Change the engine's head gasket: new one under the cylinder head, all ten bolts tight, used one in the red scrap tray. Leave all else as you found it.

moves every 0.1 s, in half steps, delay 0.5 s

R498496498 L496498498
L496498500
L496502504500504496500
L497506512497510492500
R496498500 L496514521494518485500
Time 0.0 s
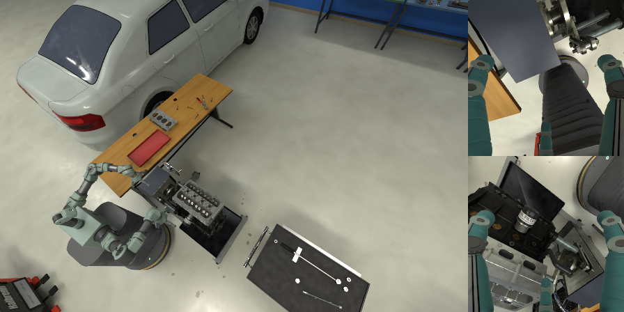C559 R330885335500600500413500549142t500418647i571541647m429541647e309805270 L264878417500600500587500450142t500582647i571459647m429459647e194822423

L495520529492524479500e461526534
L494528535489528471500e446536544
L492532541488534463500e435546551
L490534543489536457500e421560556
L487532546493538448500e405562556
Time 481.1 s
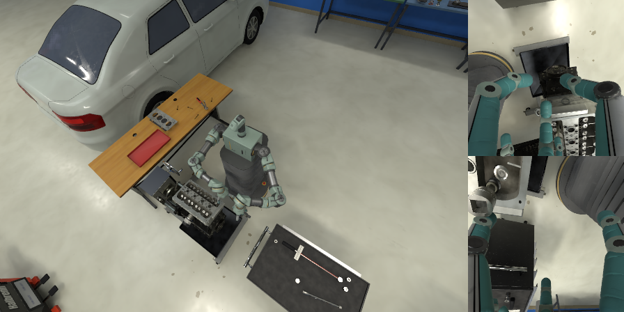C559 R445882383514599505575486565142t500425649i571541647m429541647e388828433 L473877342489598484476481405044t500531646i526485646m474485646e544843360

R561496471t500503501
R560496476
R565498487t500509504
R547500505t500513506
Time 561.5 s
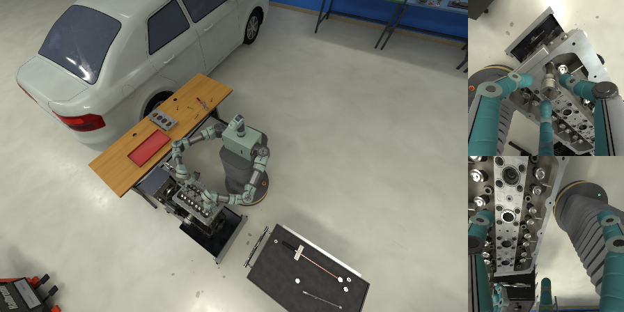C559 R383871407514599505575486564142t500418646i571541647m429541647e355825470 L417880355490599486430483430040t500528647i525486647m475486646e489846367

Li495503499m504502500
Lt500500499i495503500m504502500
Li496502500m504503500
Li500499500m504503500
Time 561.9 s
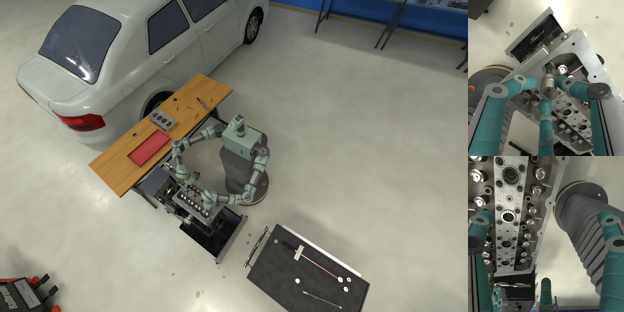C559 R383871407514599505575486564142t500418646i571541647m429541647e355825470 L417880354490599486430483430030t500523647i519489647m480488646e489846367

Lm504503500
Li498501499m501501499
Lt500487495i483510491m514508491
Lt500479491i474515483m522513484
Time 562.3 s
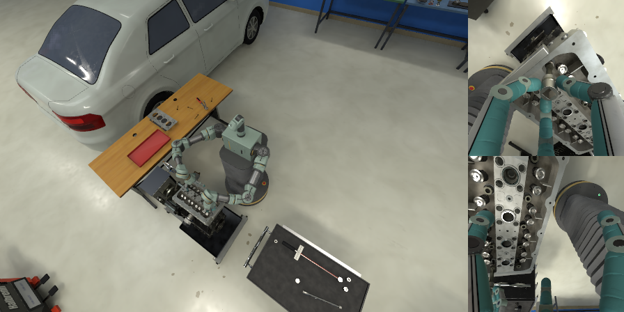C559 R383871407514599505575486564142t500418646i571541647m429541647e355825470 L417880355490599486430483430022t500525647i513493647m485491646e489846367

Lt500482492i479513486m519511487
Lt500480490i478515483m522513484
Lt500477488i475517480m526515481
Lt500476487i474517479m526516480
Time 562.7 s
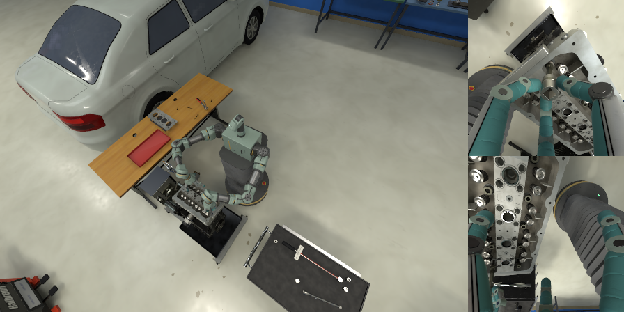C559 R383871407514599505575486564142t500418646i571541647m429541647e355825470 L417880355490599486430483430020t500524646i513492646m487492646e489846367

Li474518478m526516479
Lt500475487i473518477m526517479
Lt500475486i472519476m527517478
R498498504 L502496502500498502500t500474485i472520475m528518477
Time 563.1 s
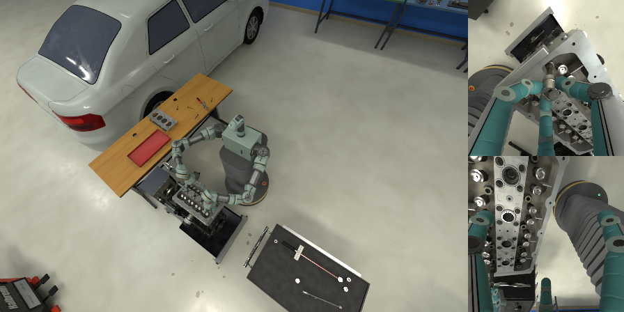C559 R383871407514599505575486564142t500418646i571541647m429541647e355825470 L417881355490599486430483430015t500522646i509493645m489493645e489846367

R470496523 L500496502500486504500t500473485i471520474m528518476
R438496545 L498496502502472504500t500473484i471521473m529519475
R412496563 L496496502503462506500t500472484
R410496566 L494494503505458506500t500471483i470521471m530520473
R437498549 L494496503505458508500i469522471
L498496500505456506500t500470482i469522470m530520472
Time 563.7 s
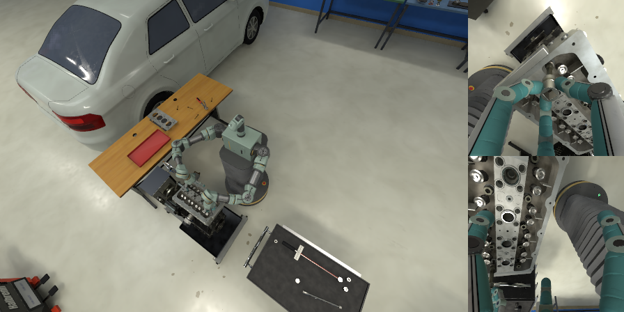C559 R383871407514599505575486564142t500418646i571541647m429541647e355825470 L417880355490598486431483430015t500522646i509493645m489493645e489846367

L498496498505458508500i468522469m531521471
R504496498 L500494498505460506500t500469481i468523468
L500486502503472506500i467523467m532521470
L503474506t500468480
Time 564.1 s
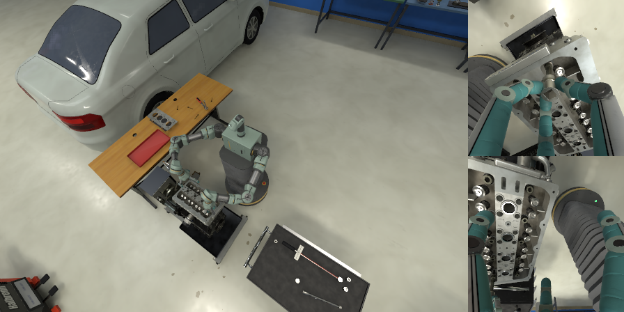C559 R367871418514599505575486564142t500418646i571541647m429541647e350826483 L416880355490598485451482415015t500522646i509493645m489493645e489844367

L505456510e494480501
L503444514
L475454531
L443474548
